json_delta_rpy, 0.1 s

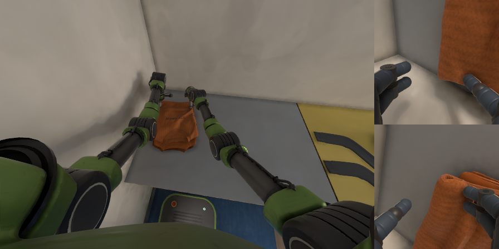R 797 95 95, 33 16 -93, -80 -47 -37, 71, tips 0 -44 145, 12 44 146, -12 44 147. L 777 303 100, 51 19 -84, -85 -4 -53, 71, tips 0 45 145, 12 -43 147, -12 -42 147. Base. Head 8 56. Camera 107 12 814, 55 8 -83, 14 -99 0

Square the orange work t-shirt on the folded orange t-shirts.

{"right": {"position": {"x": -0.2, "y": -0.9, "z": 5.6}, "rotation": {"roll": 0.1, "pitch": -0.3, "yaw": 1.6}}, "left": {"position": {"x": -0.8, "y": -0.5, "z": 5.0}, "rotation": {"roll": 0.1, "pitch": -0.9, "yaw": -0.2}}}
